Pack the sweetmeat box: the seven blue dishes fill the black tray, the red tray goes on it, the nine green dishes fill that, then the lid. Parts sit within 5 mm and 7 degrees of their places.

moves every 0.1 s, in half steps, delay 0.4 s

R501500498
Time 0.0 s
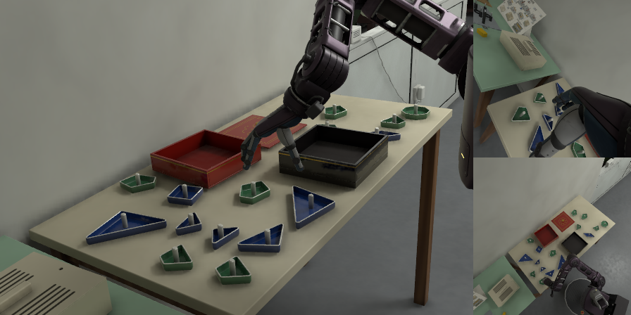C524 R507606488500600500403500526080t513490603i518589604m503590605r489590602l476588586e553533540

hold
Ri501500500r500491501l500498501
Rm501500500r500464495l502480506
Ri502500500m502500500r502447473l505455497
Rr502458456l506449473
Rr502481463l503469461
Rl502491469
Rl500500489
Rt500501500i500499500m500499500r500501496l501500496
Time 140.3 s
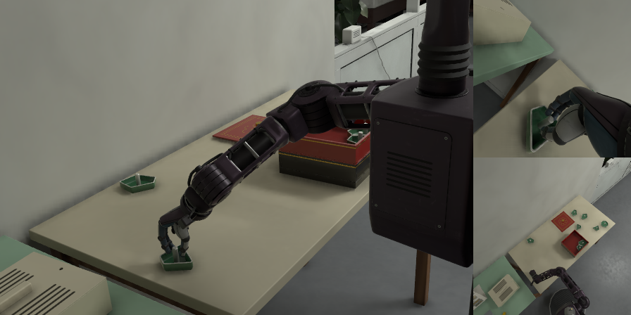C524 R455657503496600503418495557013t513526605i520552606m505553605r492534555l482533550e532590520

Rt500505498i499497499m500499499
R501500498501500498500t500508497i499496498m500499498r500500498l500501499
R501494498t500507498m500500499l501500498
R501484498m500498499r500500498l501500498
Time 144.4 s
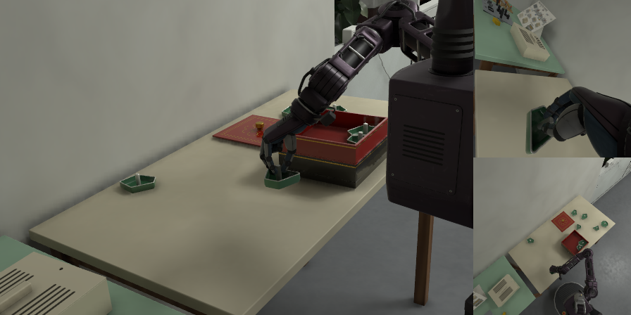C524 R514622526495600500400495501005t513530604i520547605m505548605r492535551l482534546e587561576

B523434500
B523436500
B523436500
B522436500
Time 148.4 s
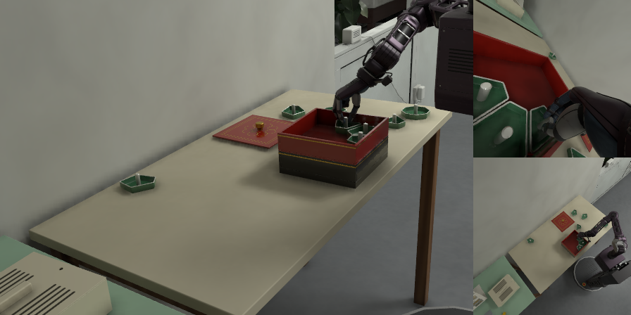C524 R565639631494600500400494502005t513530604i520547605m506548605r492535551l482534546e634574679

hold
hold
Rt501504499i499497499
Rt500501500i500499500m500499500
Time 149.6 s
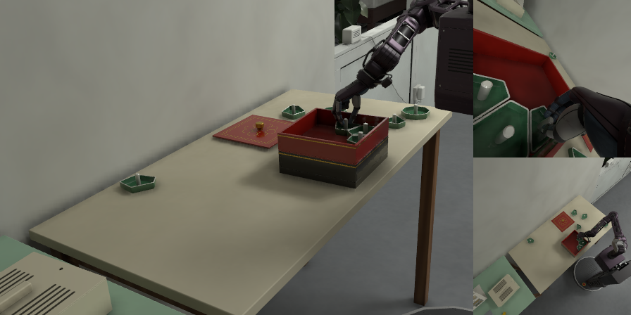C524 R565639630494600500400494502014t513525605i521552606m506552605r492535551l482534546e634575679

R500476500l500500501
R502460504l500500501
R507452515
R517458539501498498500
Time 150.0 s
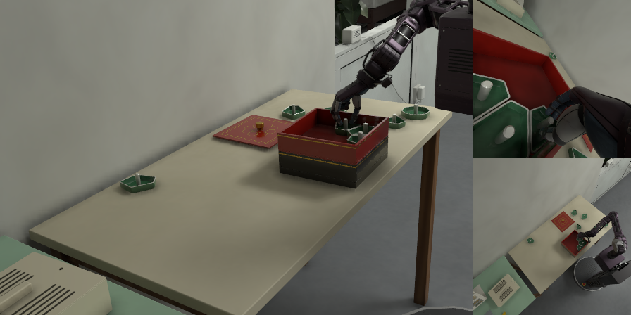C524 R565639630494600500400494502019t513523605i520556606m506555605r492534555l482533549e634574679

R528474564501494498500i500499500
R541496591500492500500e599478509
R554514607500490500500
R563520611500490500500e610506497
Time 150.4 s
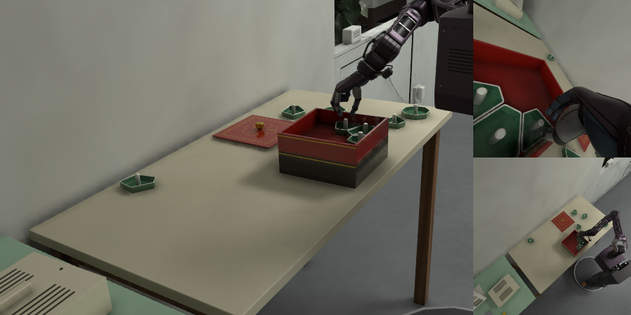C524 R566631633494600500400494502019t513523605i520556606m506555605r492534555l482533550e640567680

R570522609500490500500e611528493
R578524605501490498500e605542487
R584526599501488498500e593540480
R591526592501488498500
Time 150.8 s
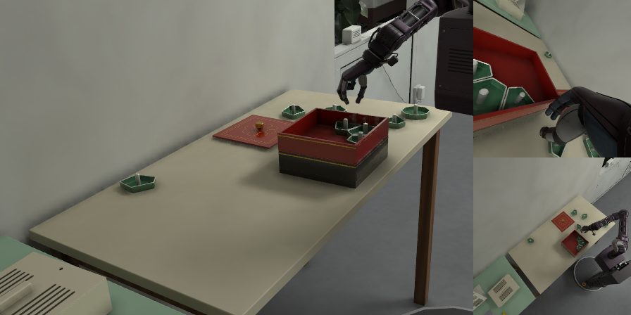C524 R576631654494600500400494496019t513523605i520555606m506555605r492534555l482533550e662565681

R598524587501488498500
R604524579501488498500
R607524571501488498500
R610526563501488498500
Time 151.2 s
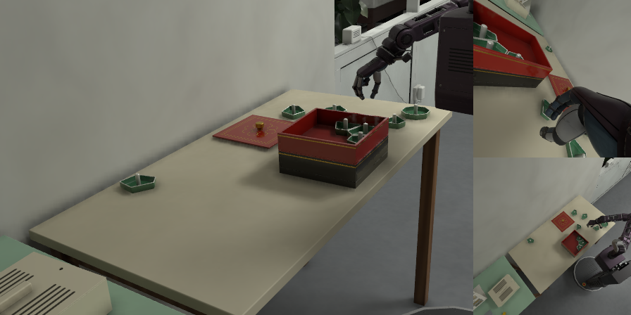C524 R593636676494600499401494488019t513523605i520555606m506555605r492534555l482533550e683573677

R610526556501488498500
R595530543501490498500
R571532531501492498500
R543528519
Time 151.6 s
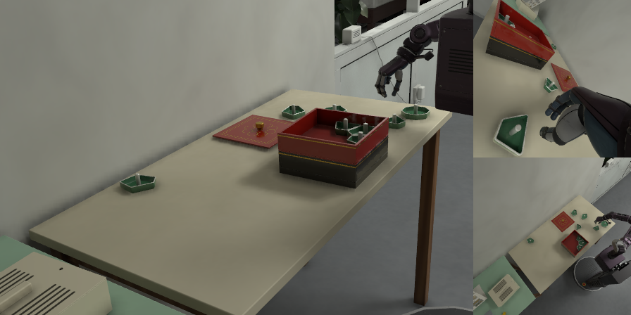C524 R616642693494600499402494481019t513523605i520555606m506555605r492534555l482533550e696578670

R521522508
R506512502
hold
hold
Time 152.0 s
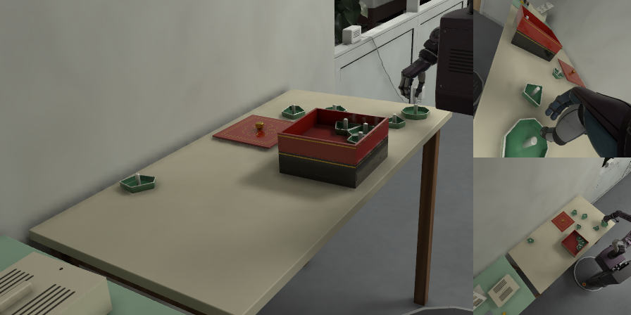C524 R634648702495600498404494474019t513523605i520555606m506555605r492534555l482533550e700580668

hold
hold
hold
hold
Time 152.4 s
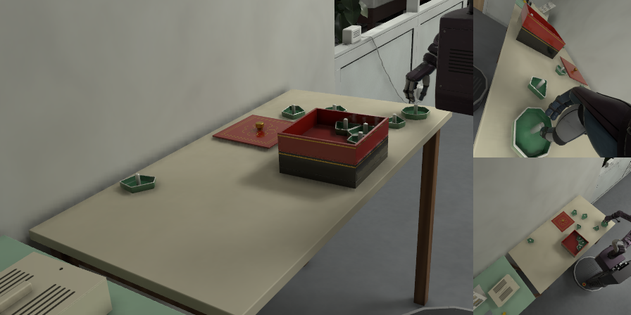C524 R636650703495600499404495474019t513523605i520555606m506555605r492534555l482533550e700580668

R497498498
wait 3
R501510498
R503522500
R501528498
R500526500502500501500
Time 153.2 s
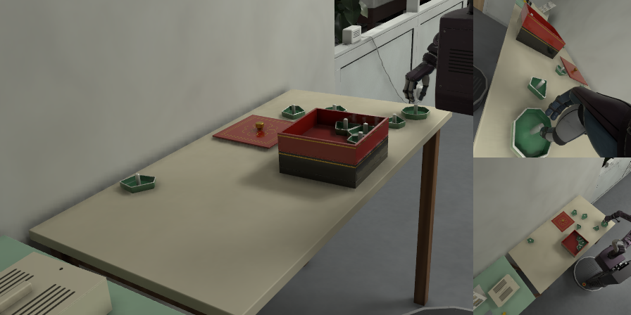C524 R636650703495600499404495474019t513523605i520555606m506555605r492534555l482533550e700580668

R498520499
R500512497
hold
hold
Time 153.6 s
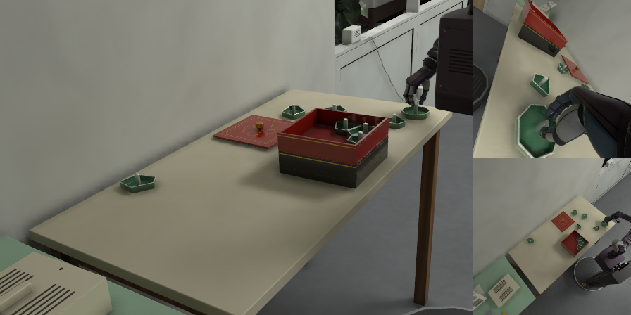C524 R636656703495600499404495474019t513523605i520555606m506555605r492534555l482533550e699582669

R498498499
hold
Rt500506500i500494500m500495500
hold
Rt500506500i500494500m500494500
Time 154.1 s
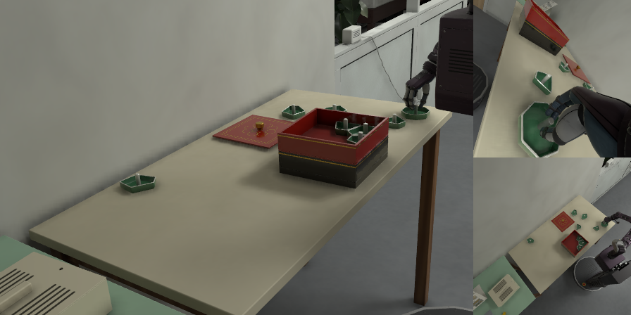C524 R636657703495600499404495474019t513523605i520555606m506555605r492534555l482533550e698582669

Rt500505500i500493500m500494500
Rt500501500i500493500m500494500
Rt500504499i500497499m500498499
Rt501508497i499498498m499498498r500500498l500500499
Rl500500498
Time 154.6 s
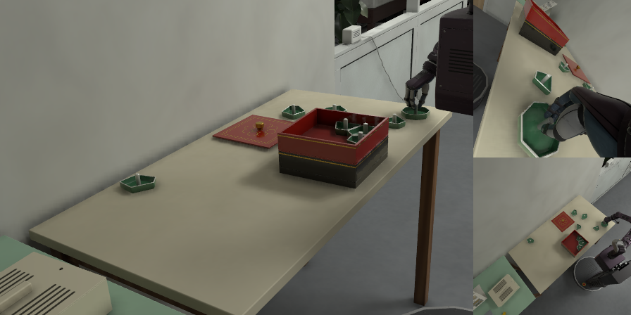C524 R636657703495600499404495474007t513529605i520548606m506549606r492534555l482533550e698582669

R500498497r500500497
R498488499t500506498i499497498l500500498
R497474498
R491456489500498500500t500505499r499501498l500501498
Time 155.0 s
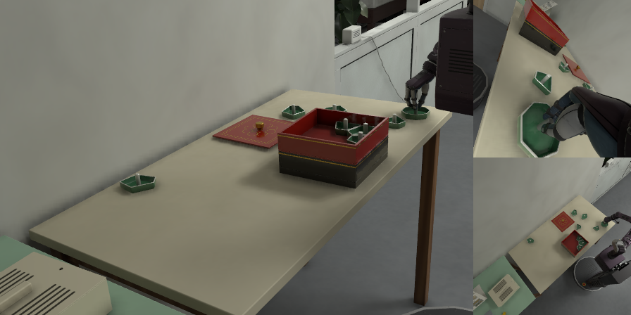C524 R636657703495600499404495474005t513529605i520547606m505548605r492534554l482533549e698582669

R480444476500494500500
R461442458500484500500
R441444438500474500500
R425454422498468499500
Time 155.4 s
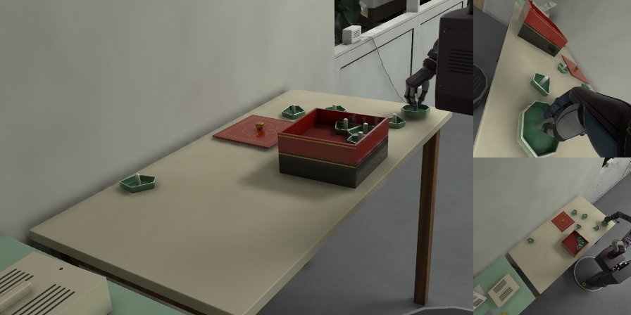C524 R635652702495600499404495473005t513530604i520547605m505549605r492534552l482533547e700581668

R413458411498464499500
R410462406500466500500
R411462405499468502500
R413462406499470502500
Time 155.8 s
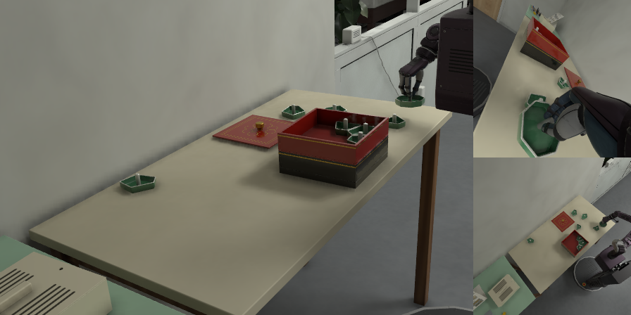C524 R624641690495600498410495458005t513530605i520547605m505549605r491535551l482534546e699579669

R413462406499472502500
R411462405499472502500
R412464403498474499500
R412468403500476500500e382432517
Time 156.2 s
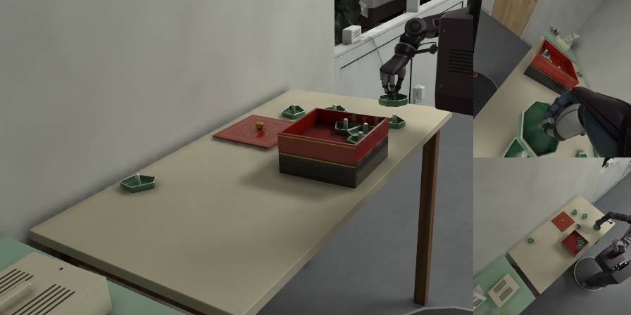C524 R605633670496600497422495437005t513530605i520547605m505549605r491535551l482534546e687578675

R409470403499478502500e377424508
R413476406500482500500e377454496
R410484402499482502500e376480488
R409486403499484502500e373486475
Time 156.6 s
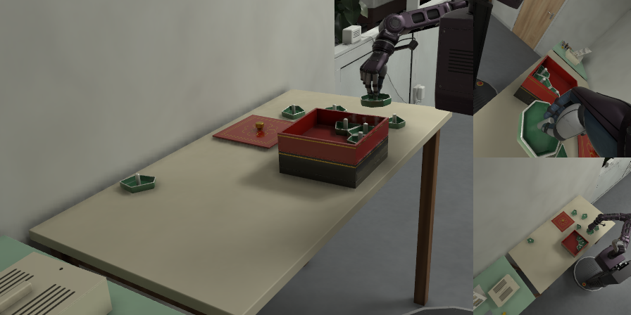C524 R587626650497600496436495423005t513530605i520547605m505549605r491535551l482534546e664571681

R413488406499486502500e381488467
R424496417499488502500e398496464
R440504433499490502500
R461510458
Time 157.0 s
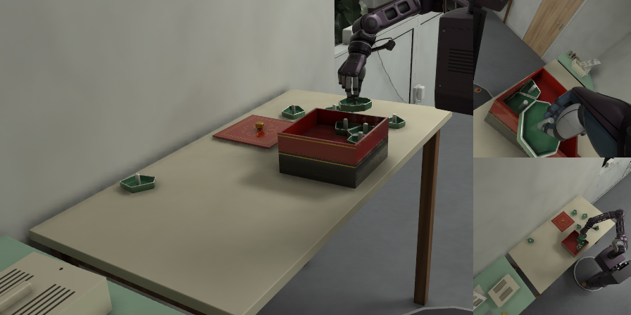C524 R568622630498600496447495415005t513530605i520547605m505549605r491535551l482534546e637564678

R481512479
R493508493
hold
R500500497502500501500
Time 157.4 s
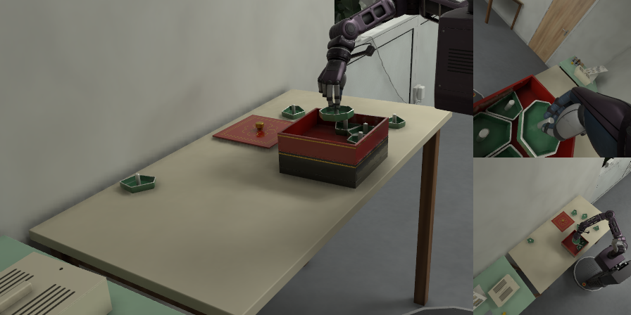C524 R555622615498600495454495411005t513530605i520547605m505549605r491535551l482534546e619564672

hold
hold
hold
R501498498
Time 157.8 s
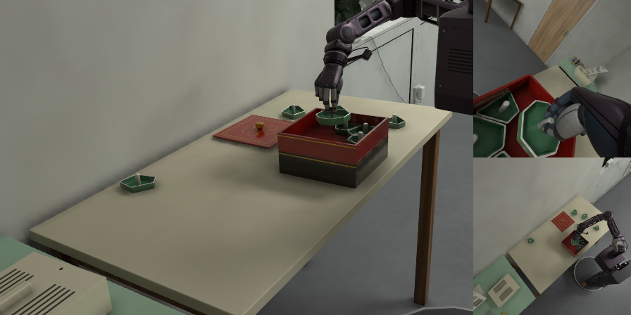C524 R554624615498600495454495412005t513530605i520547605m505549605r491535551l482534546e618565671

hold
R504498498
hold
hold
hold
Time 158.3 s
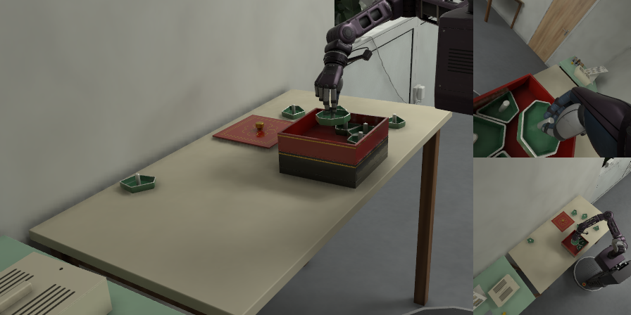C524 R554624615497600495454495412005t513530605i520547605m505549605r491535551l482534546e618565671

R501502496504494505500
R501506496509488509500
R501516496507490507500
R501526496
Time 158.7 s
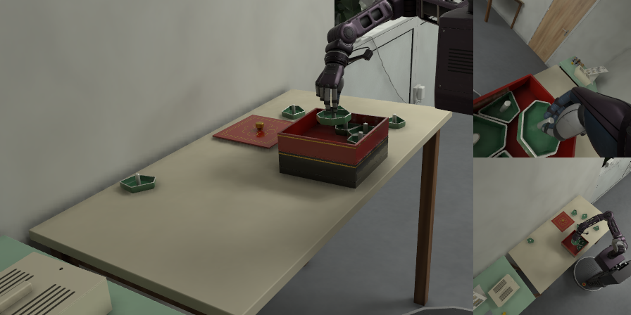C524 R554624615497600495454495412005t513530605i520547605m505549605r491535551l482534546e619564671

R500534497
R500536497e492512497
R500534497e492512497
R500528497
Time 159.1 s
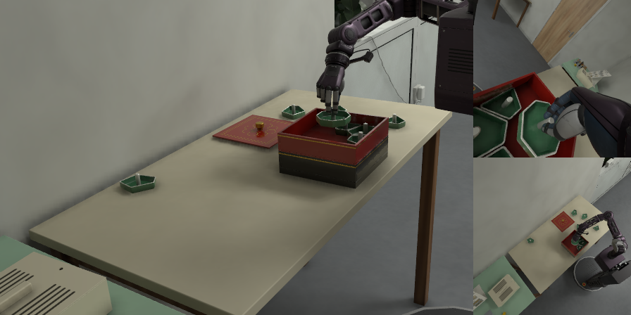C524 R554626614493600499459496409005t513530605i520547605m505549605r491535551l482534546e618566671

R501524498
R501522498
R500518497
R500512497
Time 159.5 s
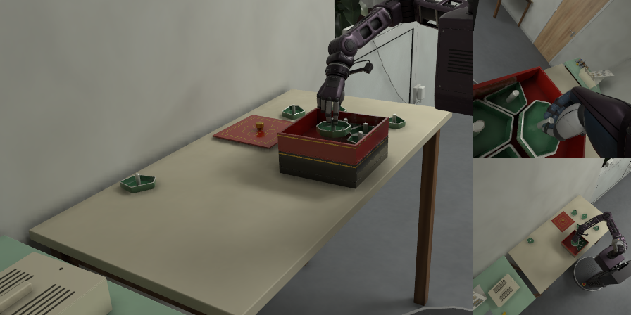C524 R554634614493600499459496409005t513530605i520547605m505549605r491535551l482534546e617570671

R500508497
hold
hold
R501500498
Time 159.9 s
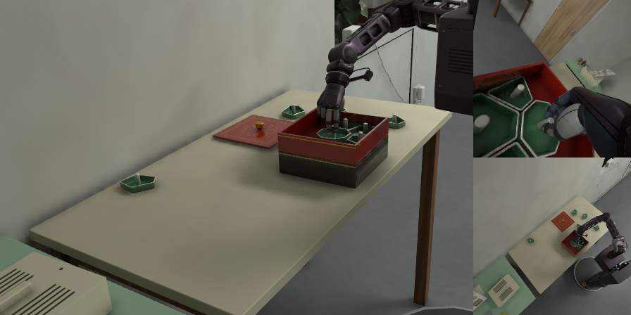C524 R554638614493600499459496409005t513530605i520547605m505549605r491535551l482534546e616572671

hold
hold
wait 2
R501500496
hold
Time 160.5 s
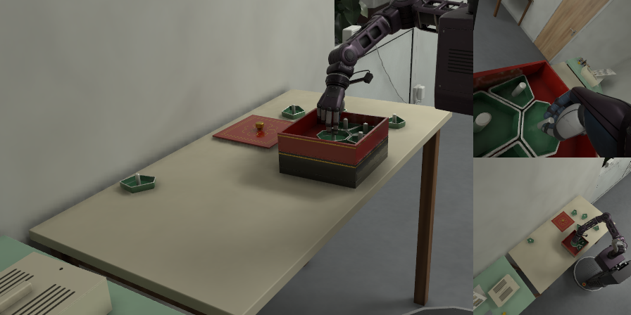C524 R554639614493600499459496409005t513530605i520547605m505549605r491535551l482534546e616573671

R500500497
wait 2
R500502497t500504499i500498500
Rt500501500i500499500m500499500
Rt500499500i500501500m500501500
Rt500497500i500503500m500504500
Rt500495500i500506500m500506500
Rt500494500i500507500m500506500r500500502l500500501
Rt500497500m500503500r500499503l501499502
Rl500499503
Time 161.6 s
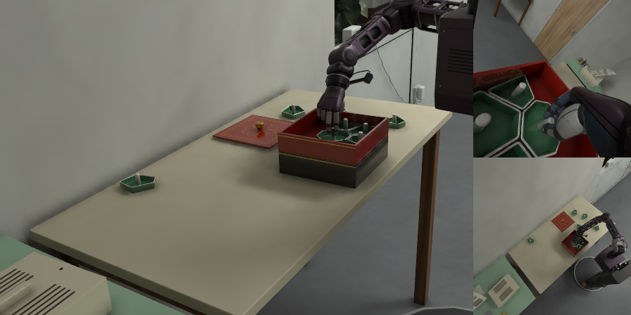C524 R554639614493600499459496409008t512528605i520548606m505550605r491535551l482534546e616573671

R500496497r500499502
R500488497r500500502
R501476498l501500501
R505460503
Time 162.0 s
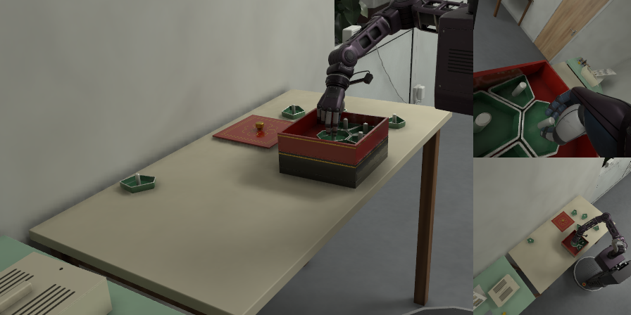C524 R554640614493600499459496409019t512523605i520555606m505555605r491534553l482533548e616573671

R513450512e523468509
R531456532501504498500e545470520
R549470555500510497500e570482530
R567490578497514498500e597498537
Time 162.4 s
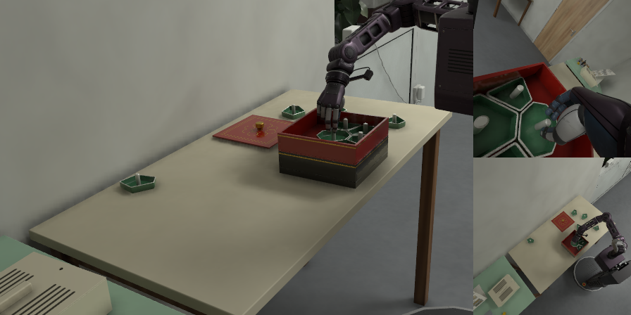C524 R555635615493600499459496409019t512523605i520555606m505555605r491534555l482533549e617570671

R580506591497514498500e612514536
R585516598500514497500e618518528
R587522599500516497500e622524518
R587528599500514497500e617530508
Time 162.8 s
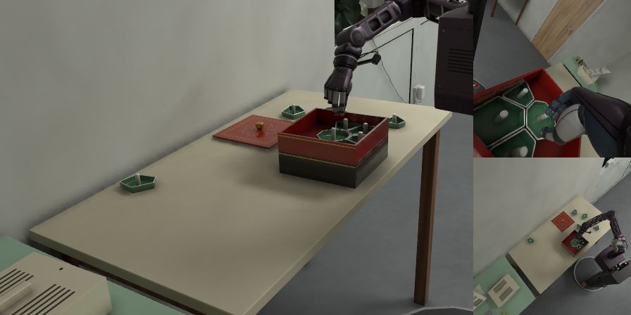C524 R564628626494600499453496412019t512523605i520555606m505555605r491534555l482533550e632566677

R587534599500514497500e607530498
R587538599498516496500e600528490
R585538598498516496500e591528486
R584538596500514497500e576524483
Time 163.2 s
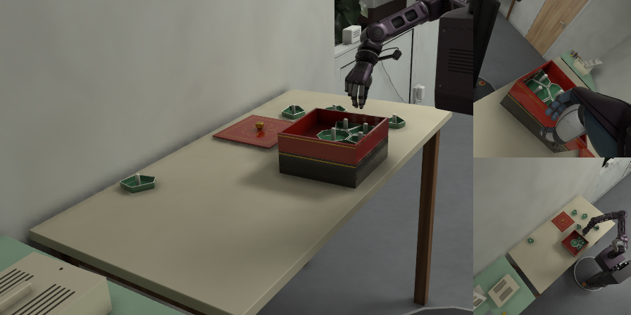C524 R583632648495600498444495417019t512523605i520555606m505555605r491534555l482533550e658571682

R580540594500514497500e559518483
R569542579500512497500e542514486
R551540559501510498500
R530534536501506498500
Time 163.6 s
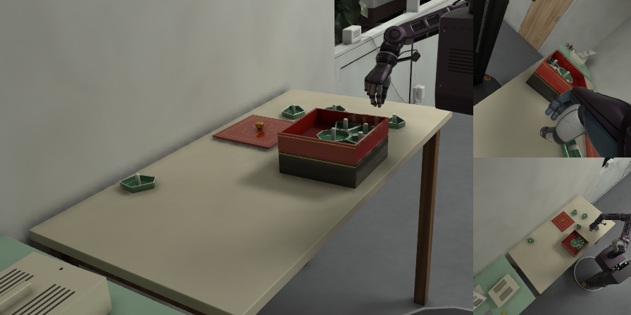C524 R601640669496600497435495424019t512523605i520555606m505555605r491534555l482533550e677577679

R514524518
R504512505
hold
hold
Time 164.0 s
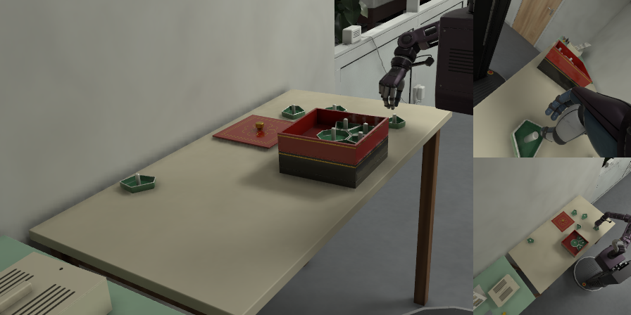C524 R613649682496600496430495429019t512523605i520555606m505555605r491534555l482533550e683580677

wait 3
R498498499
hold
R498498499
hold
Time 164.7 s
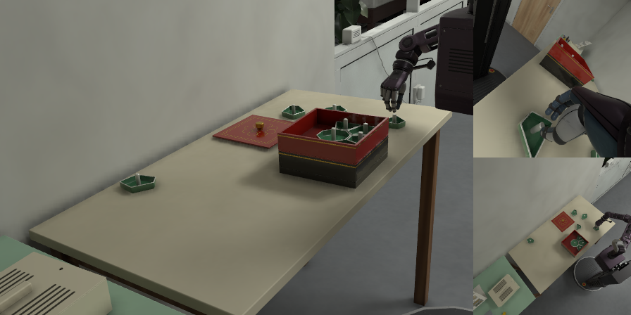C524 R613650683497600497430495429019t512523605i520555606m505555605r491534555l482533550e683581677

hold
R498512499
R498524499
R500528497
R501526498
R501520498
R500512497
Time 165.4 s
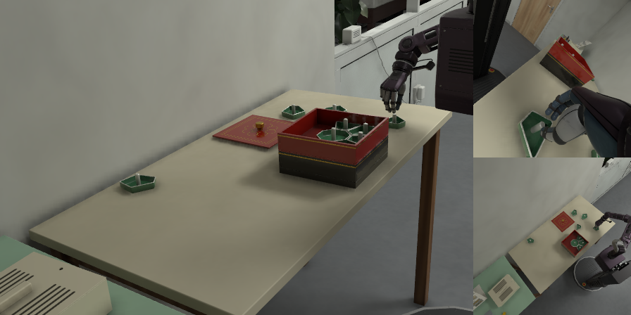C524 R613653683496600496430495429019t512523605i520555606m505555605r491534555l482533550e682582677

hold
hold
hold
Rt500507500i500494500m500495500
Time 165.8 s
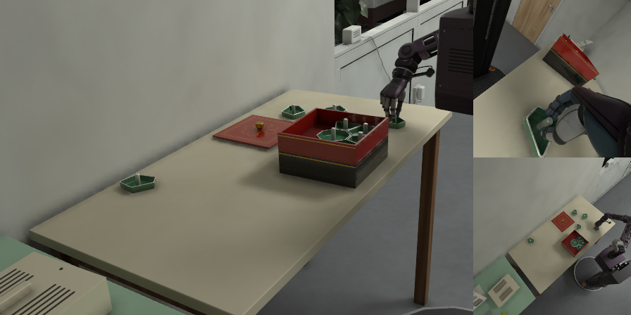C524 R613657683497600496430495429019t512523605i520555606m505555605r491534555l482533550e681584677

hold
Rt500507500i500494500m500495500
Rt500507500i500494500m500495500
Rt500501500i500494500m500495500
Rt500504499i499497499m500499499
Rt501509497i499497498m500498498r500500499
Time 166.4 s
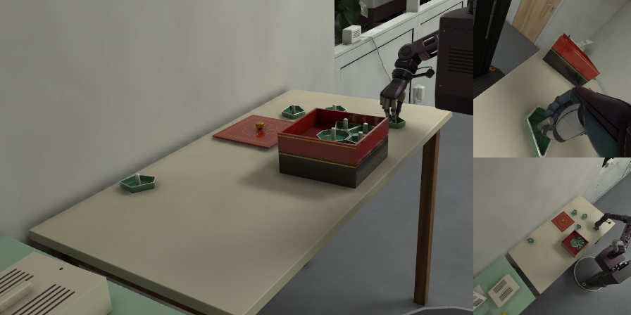C524 R613657683497600497430495429009t512529605i520550606m505551605r491534555l482533550e681584677

Rr500500498l500500498
R498494499
R498484499t501507498i499496499m500497499r500500497l500500498
R496468495
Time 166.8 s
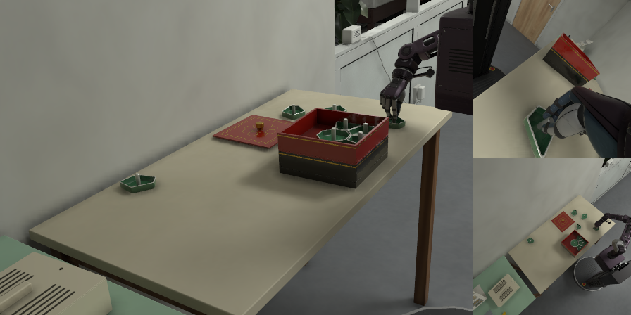C524 R613657683497600497430495429006t512529606i520547606m505549606r491534555l482533550e681584677

R490452490l500501498
R475442480499498502500
R456438466499494502500r500501499e484474508
R434440451500490500500
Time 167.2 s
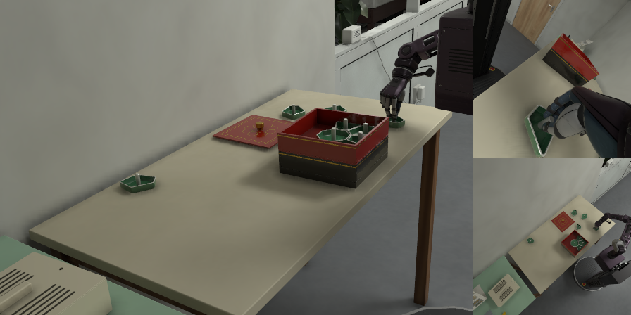C524 R613655683497600497430495429005t512531605i521549606m505549605r492534552l482533547e682582677

R419444438500488500500
R412450430500488500500
R409450428500488500500e421476515
R408452429500488500500e411470511
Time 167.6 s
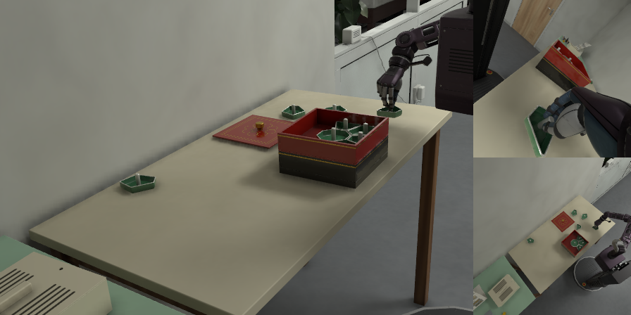C524 R606643678496600496432494427005t512531605i520548606m505549606r492534551l482534546e678577679

R407450427500488500500e410470505
R407454427499488502500e404472498
R406462425499488502500
R404470424500488500500
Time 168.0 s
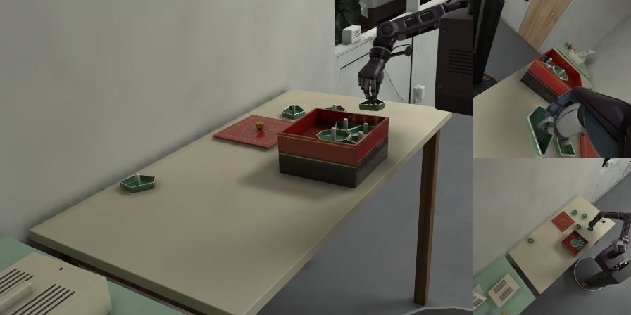C524 R588632664497600496439495421005t512531605i520548606m505549606r492534551l482534546e662572681

R404478424500486500500e393492475
R403484423499486502500e390496465
R404488424499488502500e395498457
R414494431500488503500e403504453
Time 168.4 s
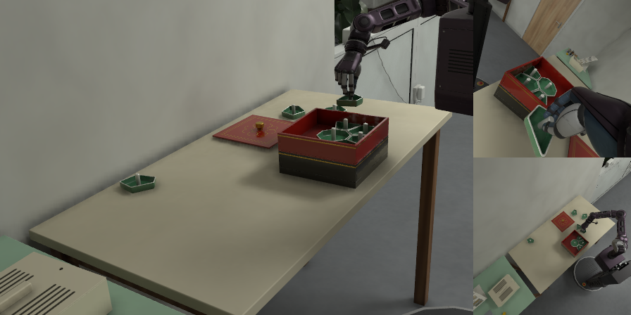C524 R568624648497600496446495416005t512531605i520548606m505549606r492534551l482534546e640567679

R432502444500490503500
R453508462502494501500
R473510479
R488510489
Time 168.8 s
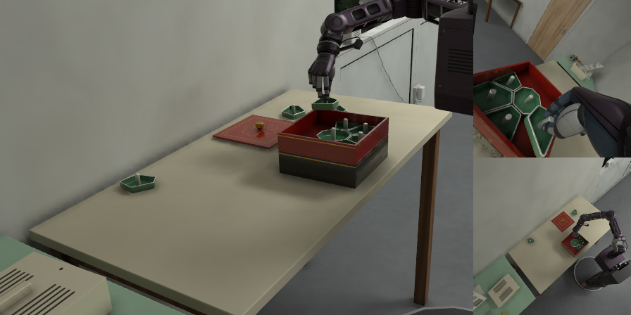C524 R547621632498600495455495411005t512531605i520548606m505549606r492534551l482534546e617567670

R498506496499500502500
R501500498
hold
hold
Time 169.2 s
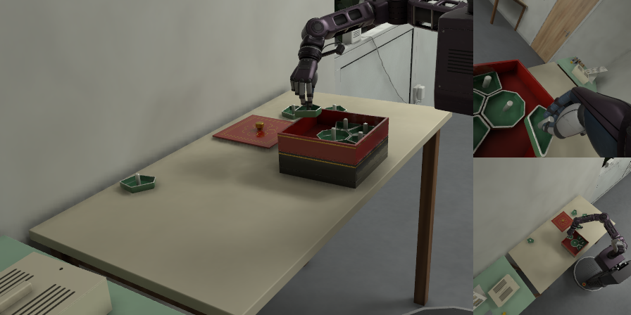C524 R538622625498600496458495409005t512531605i520548606m505549606r492534551l482534546e609569666

hold
hold
R502500497
hold
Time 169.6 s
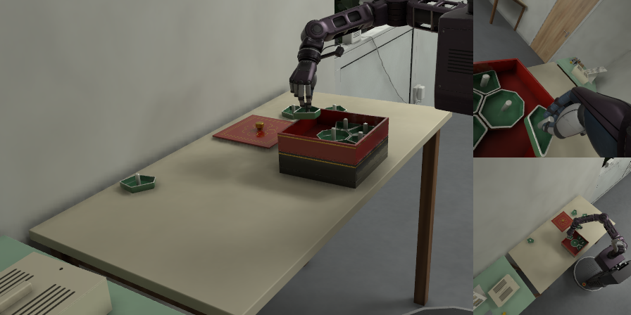C524 R538623625498600495458494409005t512531605i520548606m505549606r492534551l482534546e609570666

hold
hold
R501500498500500503500
R503506500499502504500
R504518501
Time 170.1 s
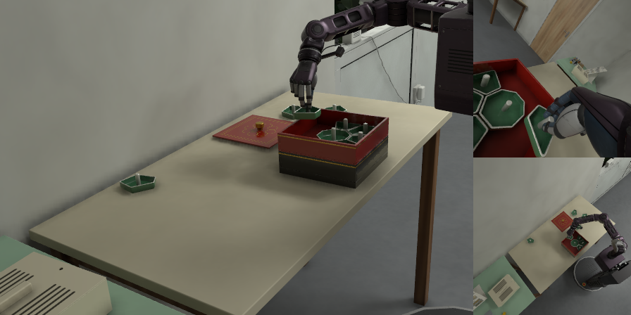C524 R538623625498600495458494409005t512531605i520548606m505549606r492534551l482534546e609570666

R503532500
R500538497
R501538496e498516499
R502532497
R501528498
